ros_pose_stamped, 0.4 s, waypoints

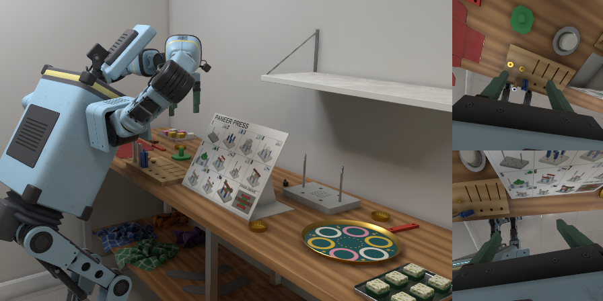R 290 -320 314, 0 0 -100, 0 -100 0, 110. L 439 1 236, 0 0 -100, 1 -100 0, 76. Base. Camera -755 -1643 603, 66 70 -25, 73 -68 2
right_pose: {position: {x: 0.2897, y: -0.3203, z: 0.3144}, orientation: {x: -1.000, y: 0.001, z: -0.001, w: 0.001}}
right_gripper: {position: 0.1100}
left_pose: {position: {x: 0.4391, y: 0.0007, z: 0.2356}, orientation: {x: -1.000, y: -0.003, z: -0.001, w: 0.002}}
left_gripper: {position: 0.0759}
base: {forward: 0.0000, left: 0.0000, turn_left: 0.000}

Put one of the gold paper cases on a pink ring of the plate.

right_pose: {position: {x: 0.2899, y: -0.3202, z: 0.3144}, orientation: {x: -1.000, y: 0.000, z: -0.001, w: 0.000}}
left_pose: {position: {x: 0.5428, y: 0.0847, z: 0.1651}, orientation: {x: -0.998, y: -0.064, z: 0.000, w: 0.001}}
left_gripper: {position: 0.0710}
